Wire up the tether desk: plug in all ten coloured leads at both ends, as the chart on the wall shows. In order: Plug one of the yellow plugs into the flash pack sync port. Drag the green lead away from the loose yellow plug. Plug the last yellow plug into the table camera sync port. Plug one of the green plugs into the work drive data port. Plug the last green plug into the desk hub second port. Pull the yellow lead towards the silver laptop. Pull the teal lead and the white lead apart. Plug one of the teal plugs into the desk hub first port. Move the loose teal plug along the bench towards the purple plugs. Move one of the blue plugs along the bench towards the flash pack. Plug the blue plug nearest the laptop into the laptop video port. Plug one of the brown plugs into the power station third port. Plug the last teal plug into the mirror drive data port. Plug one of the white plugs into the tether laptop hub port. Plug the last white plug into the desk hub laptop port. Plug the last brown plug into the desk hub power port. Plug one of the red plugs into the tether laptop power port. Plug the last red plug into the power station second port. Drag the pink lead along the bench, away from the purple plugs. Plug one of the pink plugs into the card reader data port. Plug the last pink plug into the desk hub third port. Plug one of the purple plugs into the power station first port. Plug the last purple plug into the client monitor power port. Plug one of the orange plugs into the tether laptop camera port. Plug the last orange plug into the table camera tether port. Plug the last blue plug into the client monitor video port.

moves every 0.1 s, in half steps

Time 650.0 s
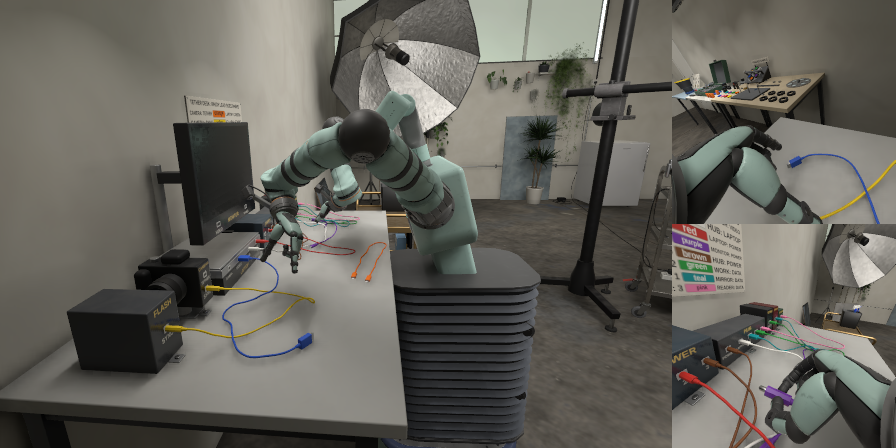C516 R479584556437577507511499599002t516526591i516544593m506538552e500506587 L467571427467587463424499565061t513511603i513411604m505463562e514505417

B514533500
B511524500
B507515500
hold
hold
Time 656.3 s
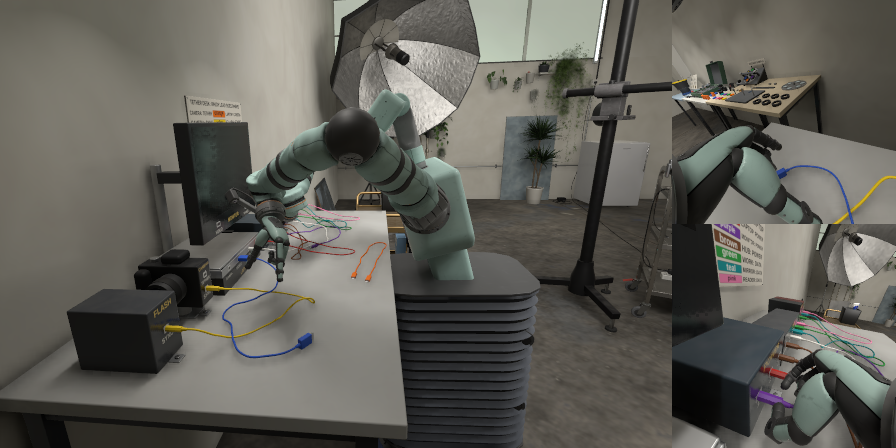C516 R443590551442580512521500598013t512520590i515555592m506537555e489515575 L462571418467587463424499565061t513511603i513411604m505463562e508505406

R572450505498512494500t502502500i499503499m499499506e518466514
R573460511497522490500m499500505e514476515 L502496501
R568478515496530486500t501502500i500499500e507490511
R563490520496534485500m500500502e502500516
R564496522494534485500
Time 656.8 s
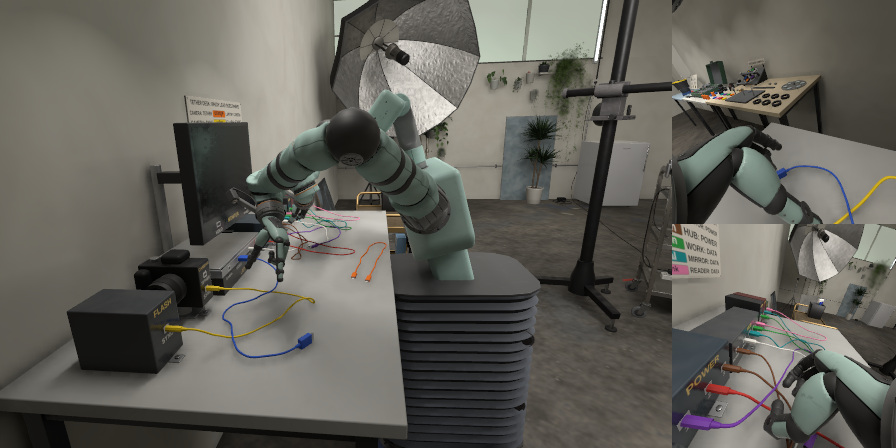C516 R463583554454586522543500590010t514523591i514556592m505536561e493509580 L462571418467587463424499565061t513511603i513411604m505463562e508506406

R564500522492534488500m500500501
R564498524492534488500
R564500524492534486500
R564500524492534486500
R564500524490534486500
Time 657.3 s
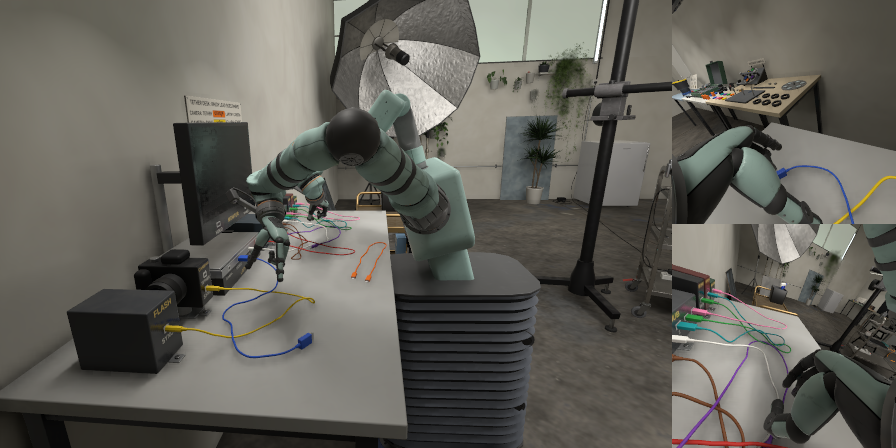C516 R481583560472592526569501572010t514523591i514556592m505536562e494512591 L462571418467587463424499565061t513511603i513411604m505463562e508506406

R565500526489534489500
R564504528489534489500
R562508529489534489500
R554522533487534491500
R541534537488532493500
